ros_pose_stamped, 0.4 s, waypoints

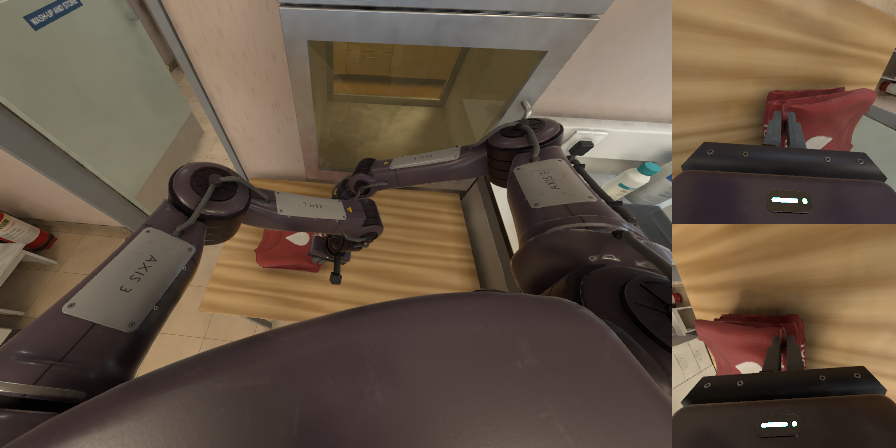R 515 -77 81, 21 37 -90, -32 -85 -42, 7. L 393 -33 80, 20 38 -91, 32 85 42, 8. Base. Camera 121 -19 741, 50 -13 -86, -26 -97 0
right_pose: {position: {x: 0.5151, y: -0.0773, z: 0.0810}, orientation: {x: -0.959, y: 0.183, z: -0.069, w: 0.207}}
right_gripper: {position: 0.0074}
left_pose: {position: {x: 0.3930, y: -0.0325, z: 0.0803}, orientation: {x: 0.179, y: 0.960, z: 0.208, w: 0.064}}
left_gripper: {position: 0.0076}
base: {forward: 0.0000, left: 0.0000, turn_left: 0.000}

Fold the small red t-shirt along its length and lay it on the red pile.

right_pose: {position: {x: 0.5151, y: -0.0773, z: 0.0850}, orientation: {x: -0.960, y: 0.183, z: -0.068, w: 0.199}}
right_gripper: {position: 0.0221}
left_pose: {position: {x: 0.3935, y: -0.0306, z: 0.0843}, orientation: {x: 0.179, y: 0.959, z: 0.211, w: 0.064}}
left_gripper: {position: 0.0222}
base: {forward: -0.0001, left: 0.0003, turn_left: 0.000}
